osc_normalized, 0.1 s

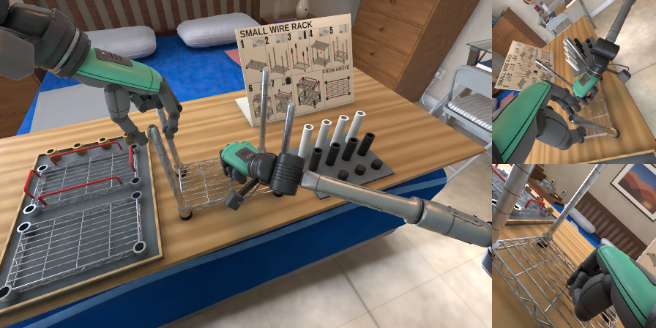R 524 99 233, 28 28 -92, 64 66 40, 0, tips 21 44 80, 17 51 125, 6 44 74, -10 40 66, -22 38 60. L 417 188 446, -1 1 -100, -60 80 1, 26, tips 15 -26 124, 23 -67 125, 6 -67 126, -10 -40 65, -21 -39 59. Base. Head 6 39. Camera 141 8 683, 68 8 -73, 10 -100 -1

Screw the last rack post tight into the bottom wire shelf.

[0.000, 0.000, 0.000, 0.000, 0.000, 0.000, 1.00, 0.000, 0.000, 0.000, 0.000, 0.000, 0.000, 0.000, 0.000, 0.000, 0.000, 0.000, 0.000, 0.000, 0.000, 0.000, -0.002, -0.002, -0.004, 0.001, -0.002, 0.288, 0.47, 0.000, 0.000, 0.000, 0.000, 0.000, 0.000, 0.000, 0.000, 0.000, 0.000, 0.000, 0.000, 0.000, 0.000, 0.000, 0.000, 0.000, 0.000, 0.000, 0.000]
